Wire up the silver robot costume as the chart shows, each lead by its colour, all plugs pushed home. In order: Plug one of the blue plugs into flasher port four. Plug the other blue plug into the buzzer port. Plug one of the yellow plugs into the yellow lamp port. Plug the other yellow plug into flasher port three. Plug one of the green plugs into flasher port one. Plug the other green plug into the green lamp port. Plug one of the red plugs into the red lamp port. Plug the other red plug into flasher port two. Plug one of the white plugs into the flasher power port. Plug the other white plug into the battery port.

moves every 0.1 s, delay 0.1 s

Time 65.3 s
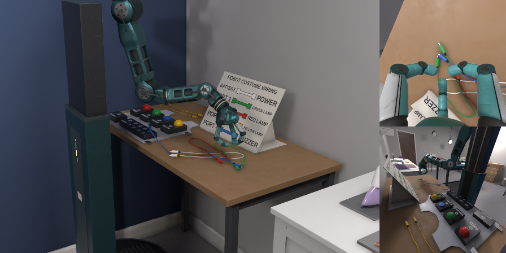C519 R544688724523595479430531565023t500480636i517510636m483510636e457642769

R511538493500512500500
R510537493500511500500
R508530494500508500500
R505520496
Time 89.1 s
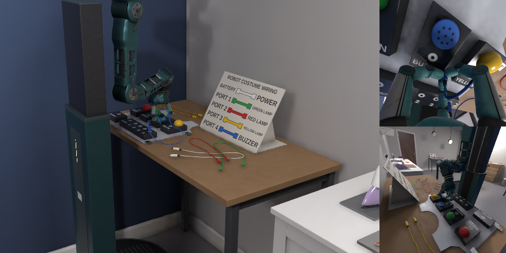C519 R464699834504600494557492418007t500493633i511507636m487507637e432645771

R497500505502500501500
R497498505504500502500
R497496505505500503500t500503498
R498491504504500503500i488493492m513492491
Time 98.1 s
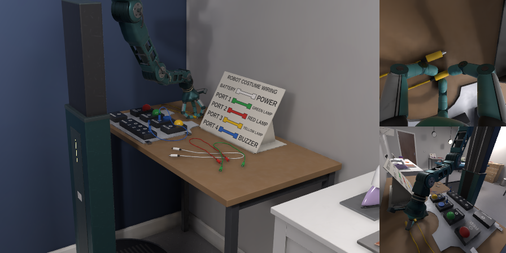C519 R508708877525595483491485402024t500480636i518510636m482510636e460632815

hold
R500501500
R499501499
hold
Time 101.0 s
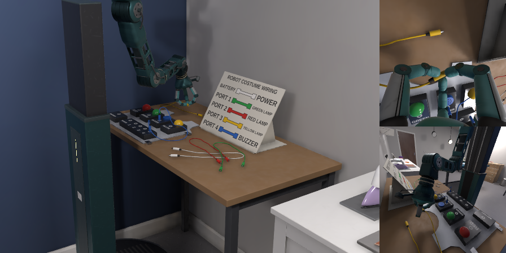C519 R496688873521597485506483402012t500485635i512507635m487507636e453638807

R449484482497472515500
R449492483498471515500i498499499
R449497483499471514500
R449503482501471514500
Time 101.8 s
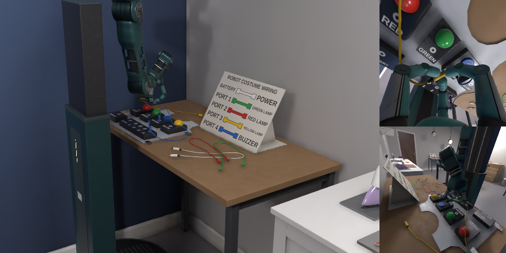C519 R452684858495599490580498440012t500485635i512507635m488507635e444643794

R473524490502490506500m504497497
R484519494501495503500m503497497
R491513497t500501500i499500500m502498498
R496507499m502498498
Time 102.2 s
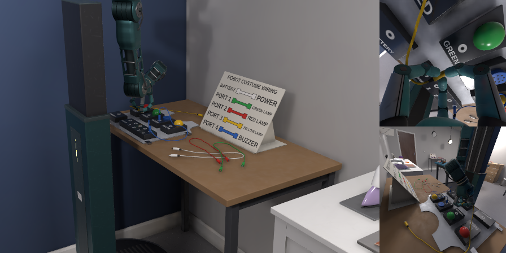C519 R439694854488599491590507456012t500485635i512507635m488507635e441644789

R499503500500500501500m502497498
Rm502497498
R500500500m502497498
Rm502497498
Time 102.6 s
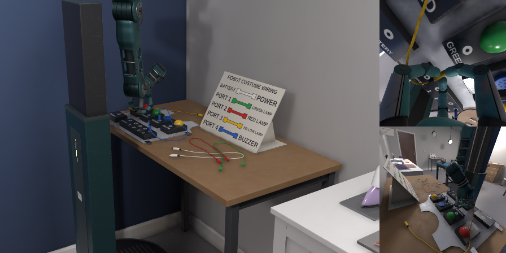C519 R438696853487599491590508456012t500485635i512507635m488507635e440644788

Rm502497498
Rt500502499i499499499m503496497
R501505500t500503499i497498498m505495496
R501509501500501500500t500503498i496497497m505495495
R503511502t500504498i495497497m506494495
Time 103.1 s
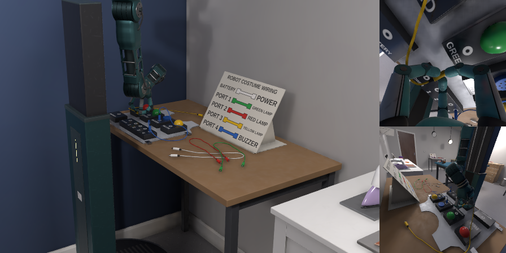C519 R438698853487599491589508456012t500486635i512507635m488507636e440644788

R504511503m506494495
R506507504m506494495
R507503504501500499500m506494495
R508499505502500498500m507494495
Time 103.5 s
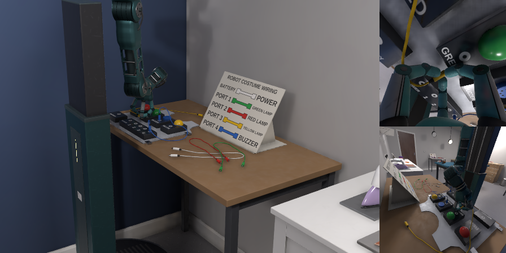C519 R440701855487599491589508456011t500486635i511507635m487507636e441644790

R508497505502501496500t500504498m507493494
R508495506504501494500i497498498m508492493
R508496506505500493500t500507496i495497496m510494493
R506495505505499493500t500506496i497498498m510494494
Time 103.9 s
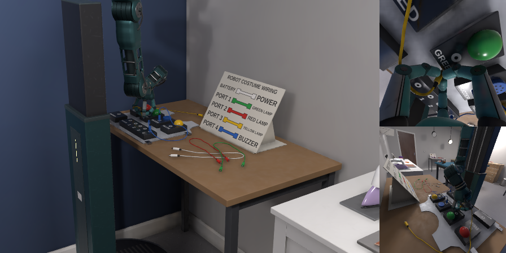C519 R443699857494600496589503455007t500486636i506504632m487507636e441644789

R504494503504500494500t500508495i497498498m511494493
R503490503503500496500i497498498m512493492
R503485500502501498500t500509495i496498498
R505482490503507498500
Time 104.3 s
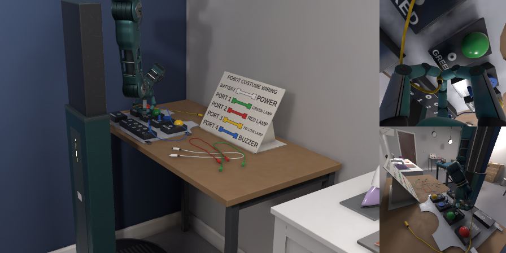C519 R444696858500600500590500456006t500486636i505503632m488507637e440644787

R507481477504513498500t500507496i499499500m509495494
R509482468505517498500i498499500m510494494
R512484464505520498500t500508495i497498499m511494493
R516488464503522498500t500509494i496498497m512493491
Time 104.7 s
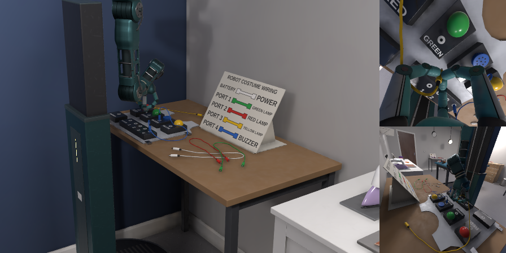C519 R448689848503600506579501439006t500486637i506503633m488507637e436645776

R521492467502523498500t500510494i495497497m513493491
R526499472500524499500
R530504475498523500500
R533507477497522502500
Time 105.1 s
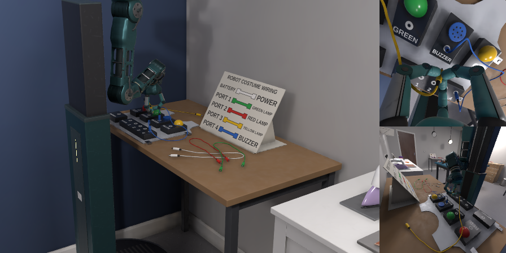C519 R459687833507600506551502414006t500486638i505503633m488507638e427643763

R533509478497520503500
R532510481498518503500
R530509483498516503500
R524508487498512502500
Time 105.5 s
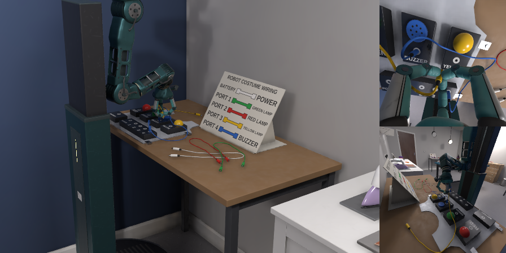C519 R471690826503600502528501404006t500486638i505503633m488507638e424644765

R517507490498508501500
R511506494499505501500t500509494i496498497m511493491
R507504496499504501500t500508495i497498498m510494493
hold
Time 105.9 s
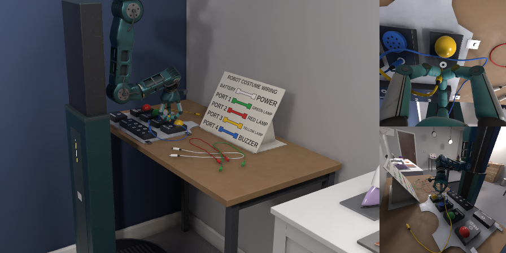C519 R478693822500600500516500401006t500486638i505503633m488507638e426644769

R501501499
hold
R500500500
hold
hold
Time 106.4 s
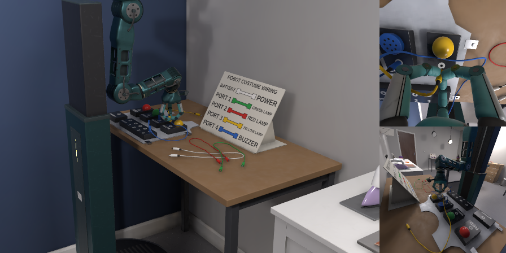C519 R478693822500600500516500401006t500486638i505503633m488507638e426644769

hold
hold
R495490504t500507495i498499499m509495493
R488479510500497500500t500507496i499499500m508495494
R477469518500491501500t500506496i499500500
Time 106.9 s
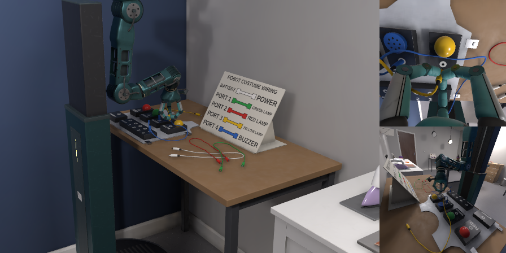C519 R477690823500600500516500401006t500486638i506503633m488507638e426644769

R469464525499485503500
R464468530498478504500m508496495
R463477531498473505500
R464488530499471506500i499499499m508495494
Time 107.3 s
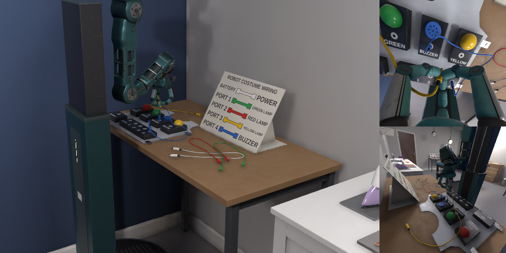C519 R464677833498600497540498409006t500486638i506503634m488507638e432645771

R466497528500471507500t500507496
R467508527500471507500
R468518526500471507500
R471529525501475506500
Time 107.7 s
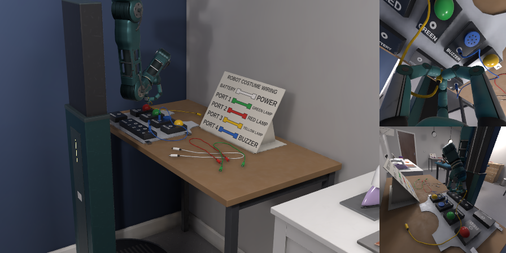C519 R449678845491599494574502433006t500486638i506503634m488507638e439645781

R475535522501480505500
R482534515501487504500
R488528509501493502500
R494519505501497501500
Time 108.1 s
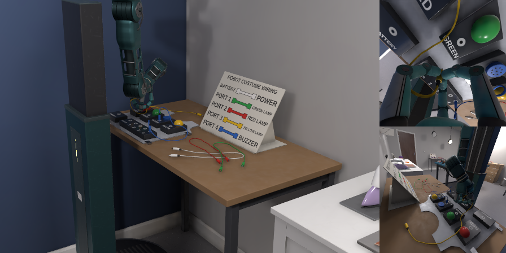C519 R440691852487599491588507454006t500486638i506503634m488507638e440644788

R497512503
R499506502t500506496i499500500m507496495
R499503501t500505497i500500501
hold
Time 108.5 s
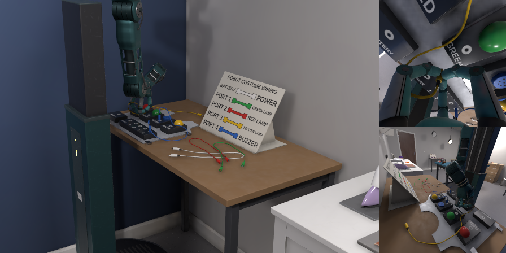C519 R438695854487599491589508455006t500486638i506503634m488507638e440644788

hold
hold
R501505500t500507496i498499498m509495494
R502510500t500508495i496498497m510494493
R503513501
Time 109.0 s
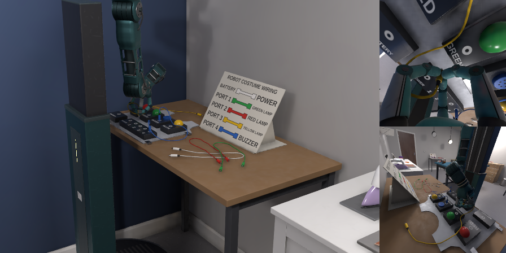C519 R438696854487599491589508455006t500486638i506503634m488507638e440644788

R504512503
R506507504
R507502505
R508499505501500499500
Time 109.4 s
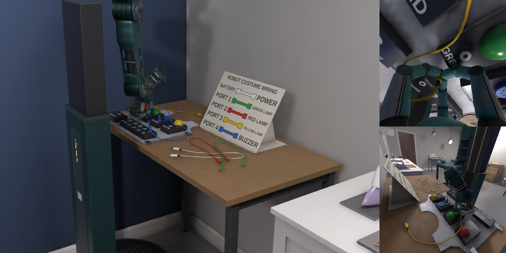C519 R440701855487599491589508455006t500486638i506503634m488507638e441644789

R508497505503500497500
R507496505504500494500
R506496504505500492500
R506494504505500492500t500509494i496498496m512493491
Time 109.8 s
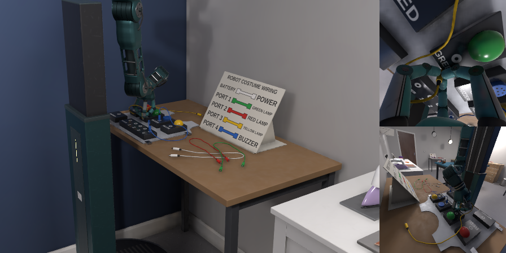C519 R443700856492600495590505456006t500486638i505503634m488507639e441644789

R505492504505500494500t500510493i496497496m513492490
R505488504503501496500t500511492i495497495m514492488
R505485501
R507483488503507498500
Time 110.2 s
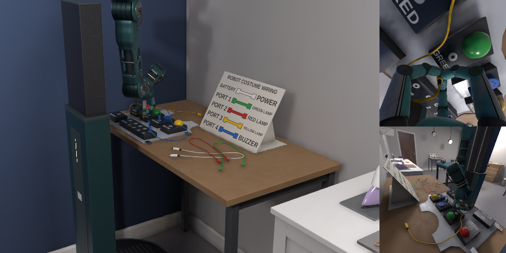C519 R444697857499600500590501456006t500486639i505503633m487507639e440644787

R508484472504513498500t500510493i497499498m512492490
R508485461505517497500t500509493i499499499m511493491
R508486459505519497500t500510493i498499499m512492490
R510487460504520497500t500511492i497498498m513492489
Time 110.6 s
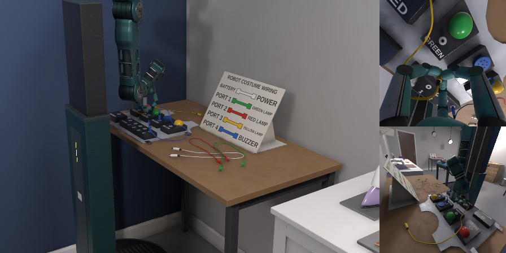C519 R448690848503600505582501442006t500486638i504503633m487507639e436645775

R514488463503521497500m514491489
R521493470500524498500
R527499477497525501500
R533506482497523503500
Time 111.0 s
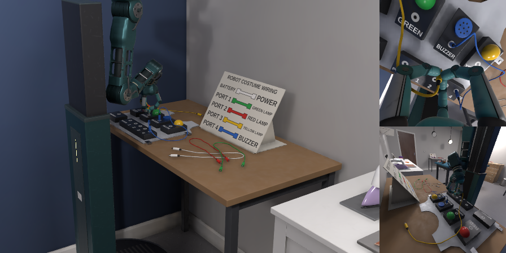C519 R454685833508599508559502420006t500486638i504503633m488507639e426643759

R536511485498521504500
R536513487498518504500
R534512488498516503500m514491488
R528510490498512502500
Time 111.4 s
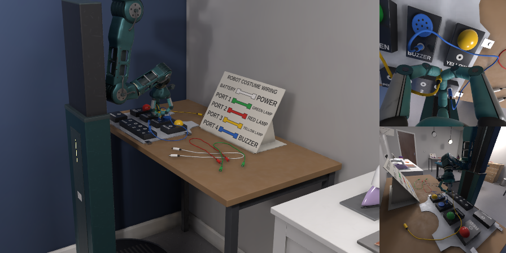C519 R470690825503600502529501404006t500486638i504503633m488507639e423644766

R521507492499509502500
R513505494499506501500t500510493i498499500m512491490
R508504496499504501500t500509493i500500501m511492491
Rm511492491
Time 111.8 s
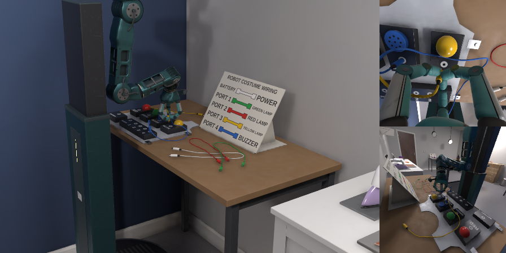C519 R477693822500600501517501402006t500486638i504503633m488507639e425644769

R501501500m511492490
Rm511492491
Rm511492491
Rm511492491
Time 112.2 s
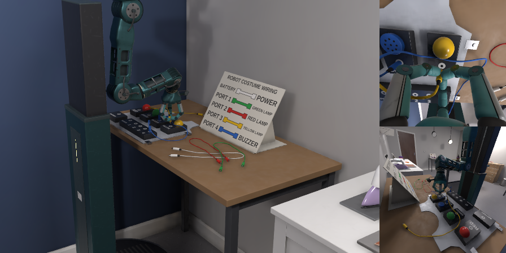C519 R478693822500600500516500401006t500486638i505503634m488507639e426644769

Rm511492491
Rm511492491
Rm511492491
Rm511492491
Rm511492491
R501498499m511492491
R502489494m511492491
R505479486500499498500m511492490
R511476469499496494500m511492490
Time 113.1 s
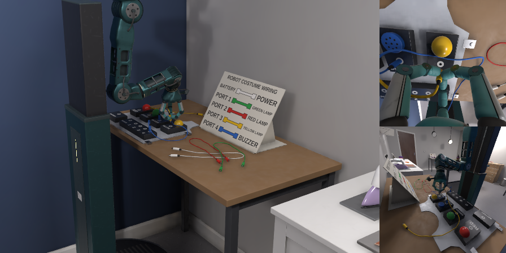C519 R479689819501600501516500401006t500486638i505503634m488507639e425644770

R516479454498492490500m511491490
R519490445497489488500t500510493i498499499m512491490
R520502442496489487500t500511492i497499498m513490489
R520516444495489487500i496498497m513490488
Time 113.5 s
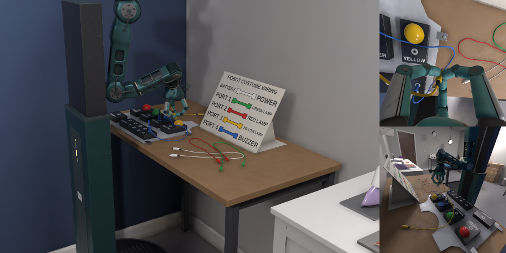C519 R486684801515599500528495404006t500487638i505503634m488507638e421644772

R518528449495490488500m513490488
R514538459496493491500m513490488
R510542471497496495500m513490488
R506534484m513490488
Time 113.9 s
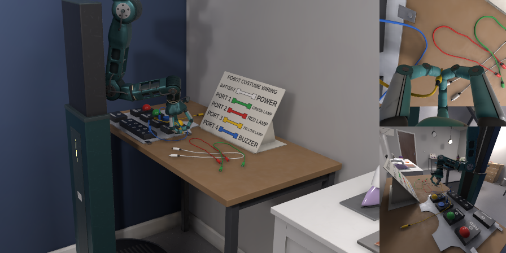C519 R493696781530595498537487408006t500487638i505503634m488507638e418643779

R502522494m513490488
R500513499m513490488
R500509501t500508494i499500500m510492492
Ri499500500m510492492
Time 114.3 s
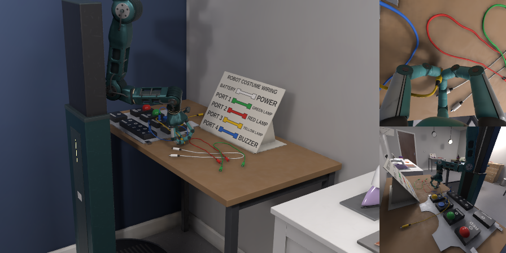C519 R494705779531595497538485409006t500487638i505503634m488507638e420643780

R500502500i498500499m511492491
Rt500509494i496499498m512491491
R500501500500500500500t500510494i495498497m512490490
Rt500510493i494498496m513490489
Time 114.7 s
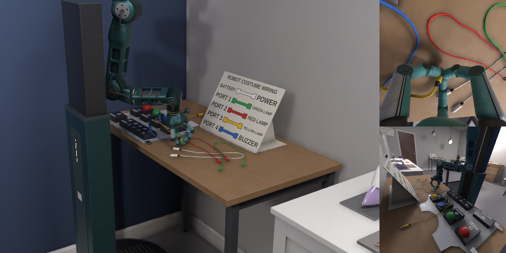C519 R494705779531595497538485409006t500487637i506503634m488507638e419643780

Rm513490489
R501501500t500508495i496498497m510492492
Rt500503498i498499499m504497497
Rt500499500i501500500m499500500
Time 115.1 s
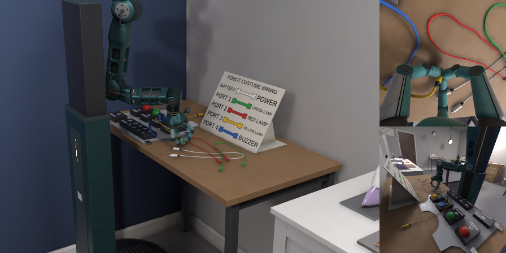C519 R494705779531595497538485409006t500487637i506503634m488507638e419643780

Rt500498500i501501500
Rt500498500i502501500m498501500
Rt500498500i503502501m498501500
Rt500495500i507504501m495503500
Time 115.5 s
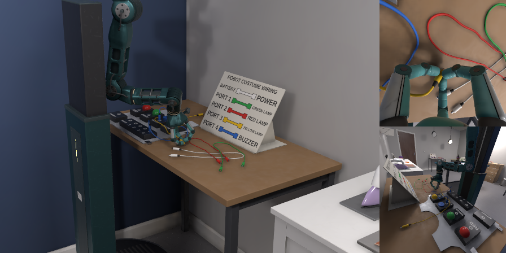C519 R495705779531595497538485409011t500484638i508504634m486508638e419643780

Rt500494499i509505501m495503499
Rt500497499i508504501m497502499
Ri505503501
hold
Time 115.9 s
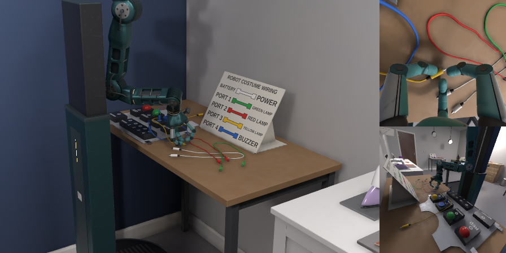C519 R494705779531595497538485409024t500479637i516509635m482511637e419643780

Ri501501501m501500500
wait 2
R499491500
R498480500
R496470500
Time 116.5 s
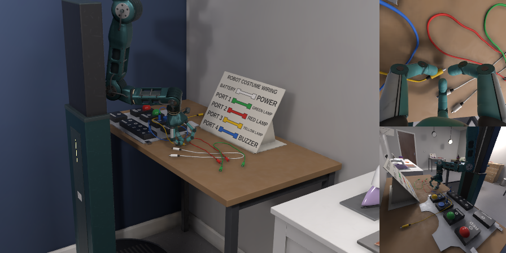C519 R494704779531595497538485409024t500479637i518510636m482510637e419643780

R494466501
R491473501
R489485501
R490496501
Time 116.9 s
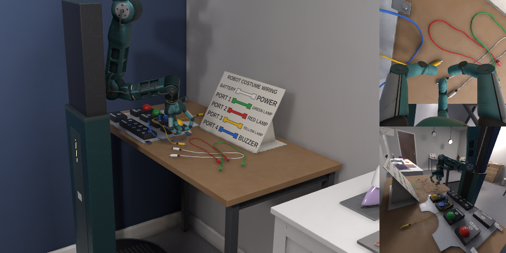C519 R492692779531595497538485409024t500479637i518510636m482510637e417643781

R494503501
R498504500
R500503500
hold
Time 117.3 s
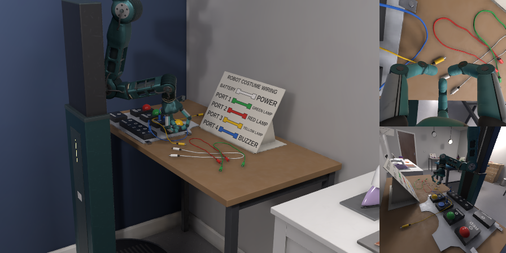C519 R489691779531595497538485409024t500479637i518510636m482510637e415642782

hold
hold
R501506500500502500500
R503515500500505500500
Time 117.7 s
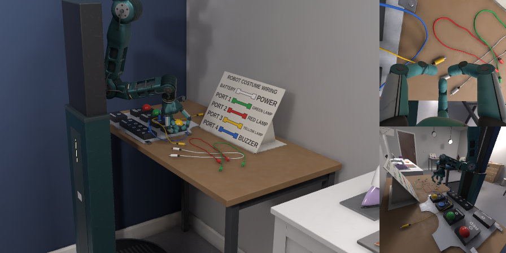C519 R489692779531595497538485409024t500479637i518510636m482510637e415642782

R505526501500509500500
R506532501500511500500
R506529501500509500500
R505521500500505499500
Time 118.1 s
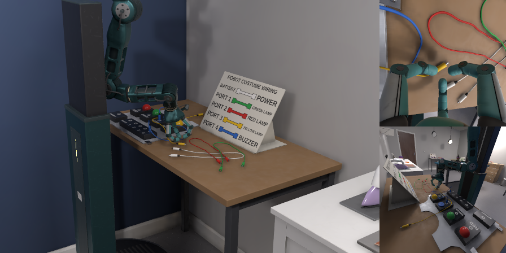C519 R491703780530595493526485405024t500479637i518510636m482510637e414642781

R504513499
R502507499
R501503500500500500500
hold
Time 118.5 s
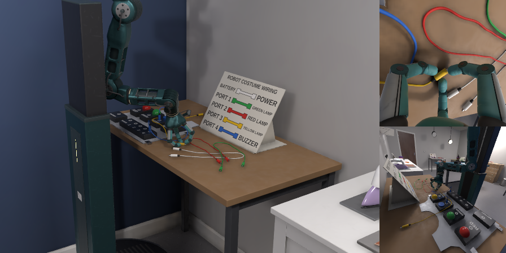C519 R493708779530595492523485404024t500480636i518510636m483510636e415642780

hold
Rt500505500i496498500m504498500
hold
Rt500504500i496498500m504498500
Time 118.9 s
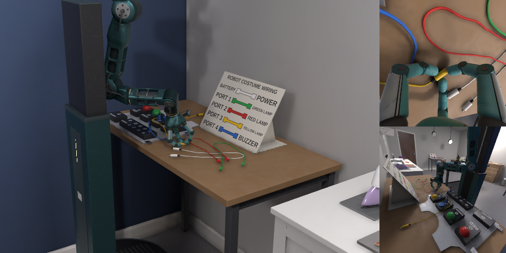C519 R493708779530595492523484404018t500483636i515509636m485509636e415642780

Rt500504500i496498500m504498500
Rt500504500i500500501m504498500
Rt500501500m500500499
Rt500500499i498499499m502499498
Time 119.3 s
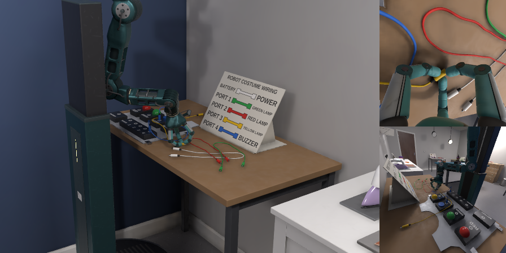C519 R493708779530595492523484404013t500486637i514508636m488507637e415642780

Rt500502498i496497498m504498497
Rt500502498
hold
hold
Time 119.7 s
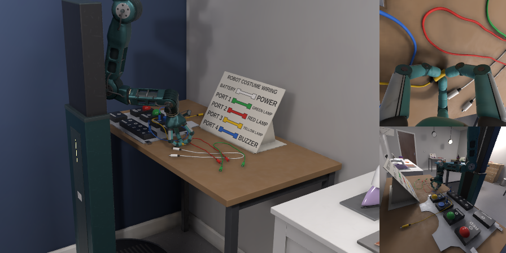C519 R493708779530595492523484404012t500486636i512507635m488507636e415642780

R497489505499498502500t500503498i497498499m505497497
R494476511499496503500
R490461520499493504500
R484454528498491506500
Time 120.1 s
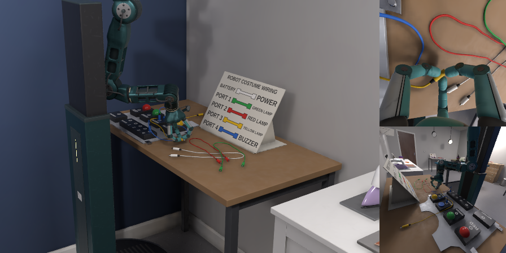C519 R491701783528596492527484405011t500486636i512507635m488507636e415642779

R477458537498489508500
R471468543498487509500
R465480548499485510500
R462490550500484510500
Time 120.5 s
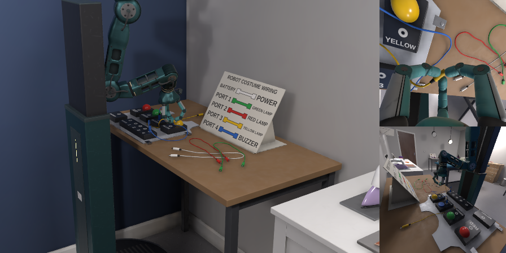C519 R480685798519598492545485412011t500486636i512507635m488507636e415642772

R459494550500484510500
R458495549500484510500
R458495549501483510500
R458496550501483510500
